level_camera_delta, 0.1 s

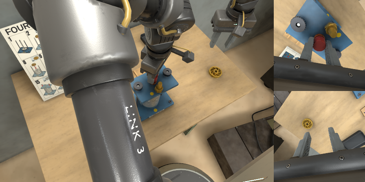R 298 504 474, 0 100 0, -100 0 1, 42. L 70 546 364, 0 100 0, -50 0 -86, 27. Camera 739, 2 87 49, 100 -3 0

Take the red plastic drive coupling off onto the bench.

R500499499500500500500 L499473500501499500489
